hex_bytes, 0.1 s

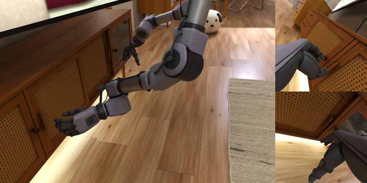R -73 542 1290, 0 100 0, -69 0 73, 96, tips 15 -12 123, 26 105 124, 5 106 125, -16 106 122, -40 102 103. L -316 508 709, -92 20 33, 33 1 94, 28, tips 15 -25 124, 22 -68 125, 5 -68 125, -13 -69 122, -33 -70 109. Base. Camera 895, -3 50 86, 100 7 0

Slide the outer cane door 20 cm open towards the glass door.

8008008008008008000008008008008008008008008008008008008008008008007F78078068148057E1B46800800800800800800800800800800800800800800800800800800
